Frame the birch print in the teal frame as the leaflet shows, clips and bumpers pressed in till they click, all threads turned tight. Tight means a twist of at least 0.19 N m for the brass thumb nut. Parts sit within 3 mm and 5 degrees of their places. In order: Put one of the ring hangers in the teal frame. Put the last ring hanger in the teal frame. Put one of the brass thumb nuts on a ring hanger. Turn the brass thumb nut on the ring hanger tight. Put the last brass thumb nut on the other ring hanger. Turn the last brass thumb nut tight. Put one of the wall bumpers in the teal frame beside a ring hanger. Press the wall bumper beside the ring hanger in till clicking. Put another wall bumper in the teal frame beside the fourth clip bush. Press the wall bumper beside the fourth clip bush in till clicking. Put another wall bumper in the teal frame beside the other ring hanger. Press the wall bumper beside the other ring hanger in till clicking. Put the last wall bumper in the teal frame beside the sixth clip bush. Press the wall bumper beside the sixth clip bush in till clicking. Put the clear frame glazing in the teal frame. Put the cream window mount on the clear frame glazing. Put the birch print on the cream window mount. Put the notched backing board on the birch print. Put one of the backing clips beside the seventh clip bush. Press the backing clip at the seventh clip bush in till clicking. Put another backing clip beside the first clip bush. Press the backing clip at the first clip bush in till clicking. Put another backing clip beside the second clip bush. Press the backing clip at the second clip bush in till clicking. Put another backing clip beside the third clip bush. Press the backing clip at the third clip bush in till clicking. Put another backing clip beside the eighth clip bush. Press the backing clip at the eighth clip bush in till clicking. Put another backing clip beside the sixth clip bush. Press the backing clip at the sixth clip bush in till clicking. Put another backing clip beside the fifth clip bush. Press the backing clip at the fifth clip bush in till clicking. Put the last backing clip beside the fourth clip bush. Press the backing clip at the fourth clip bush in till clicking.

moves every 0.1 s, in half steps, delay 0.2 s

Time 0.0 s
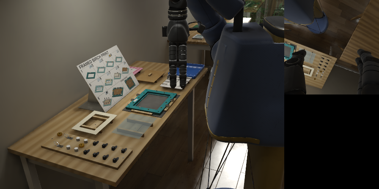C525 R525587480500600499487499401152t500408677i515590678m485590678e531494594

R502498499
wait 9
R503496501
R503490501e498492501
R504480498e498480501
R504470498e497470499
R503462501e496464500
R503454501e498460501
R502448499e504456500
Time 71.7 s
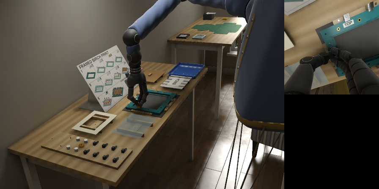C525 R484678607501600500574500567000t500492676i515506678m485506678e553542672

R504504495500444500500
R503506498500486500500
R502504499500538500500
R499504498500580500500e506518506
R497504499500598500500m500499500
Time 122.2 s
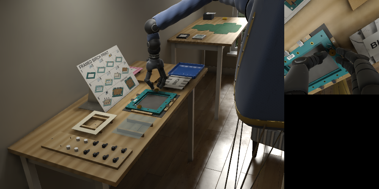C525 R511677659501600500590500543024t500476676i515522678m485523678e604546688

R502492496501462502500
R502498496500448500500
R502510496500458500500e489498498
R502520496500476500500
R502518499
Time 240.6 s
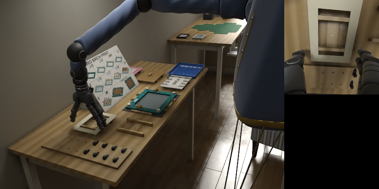C525 R421678563500600500590500456152t500408677i515591678m485591678e500545621

R500508496
R498518494
R500520496
R498516497501502502500
R501512497
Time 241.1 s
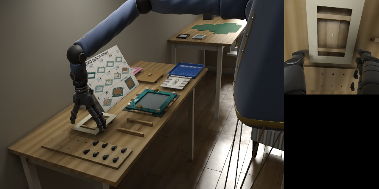C525 R420681562500600500590500456152t500408677i515591678m485591678e499546620

R502508499
R502502499
hold
hold
hold
Rt500505500i500496500m500496500
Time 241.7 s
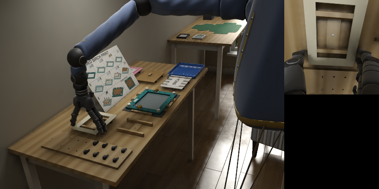C525 R420684562500600500589500455152t500408677i515591678m485591678e499549619

Rt500512500i500488500m500488500
Rt500511500i500489500
Rt500508499i500490499m500490499
Rt500501502i500501501m500501501
Rt500505503i500499502m500499502
Rt500509504i500496503m500496503
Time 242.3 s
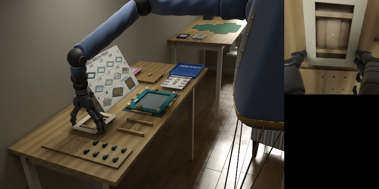C525 R420684562500600500589500455146t500414675i515582677m485582677e499549619

R502494499t500507502
R502488499t500508502i500492502m500492502
R501482497
R503476498
R508456497m500494501
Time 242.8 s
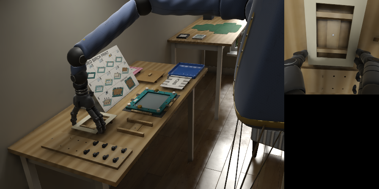C525 R420683562500600500589500455146t500415677i515584679m485583679e499548620

R516440499
R539444498e520468530
R568462501499500498500e529472541
R588478507497500499500
R604492509
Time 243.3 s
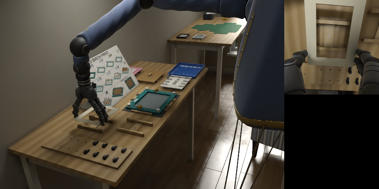C525 R426671563499600500589501455146t500415677i515583679m485583678e503541624

R609494513497500499500
R611498517
R610500522497500499500e561500568
R608498528
R605498534497500499500
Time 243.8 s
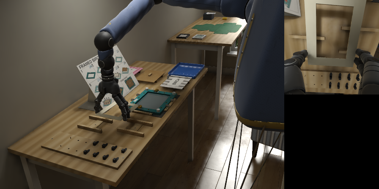C525 R454670567498600498589501455146t500415677i515583679m485583678e517539642

R603500541
R596498552497500499500e585504569
R590498561e592500569
R580498572497500499500e599504565
R568498582e610508567
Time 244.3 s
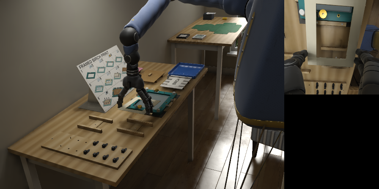C525 R482670579496600495589501455146t500415677i515583679m485583678e537539661

R548496593497500499500e609504558
R531498599e605504551
R515506597498500501500e589508538
R504516588e568508528
R498526563500500500500e539512516
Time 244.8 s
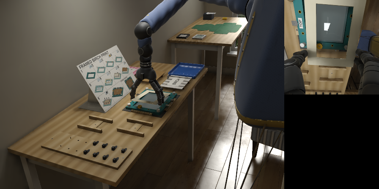C525 R496670604496600493589500455146t500415677i515583679m485583678e566539678

R496530538e520520509
R496524517e508516505
R499512503
R501502497i500494501m500493502
hold
